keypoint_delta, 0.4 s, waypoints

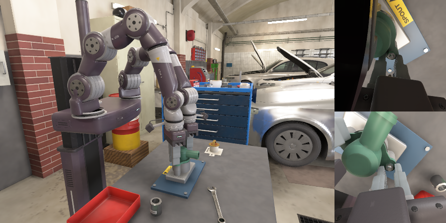R 20 341 660, 0 100 0, 33 0 -95, 18. L 78 341 750, 0 100 0, -33 0 94, 18. Base. Camera 433, 0 23 97, 100 2 0

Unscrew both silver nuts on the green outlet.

R500500501510500485490501517 L500498498510500484490500516 B500500500
